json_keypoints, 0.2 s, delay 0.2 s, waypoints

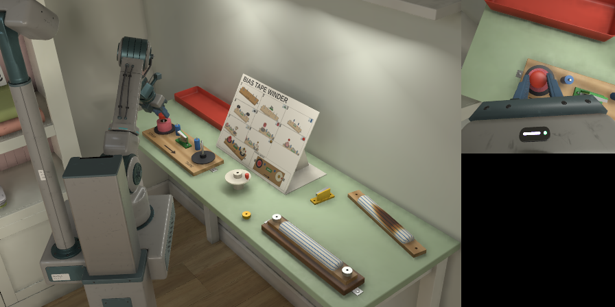R 716 -39 95, 44 -29 -85, -54 -84 1, 35. Base. Camera -1304 -386 1141, 85 4 -53, 0 -100 -6
{"arm": {"points": [663.8, -4.5, 196.9, 730.7, -15.8, 94.2, 701.4, -62.0, 94.8]}, "base": [0.0, 0.0, 0.000]}

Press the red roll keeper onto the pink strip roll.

{"arm": {"points": [663.5, -4.5, 184.8, 727.6, -20.1, 82.1, 703.0, -58.1, 82.5]}}
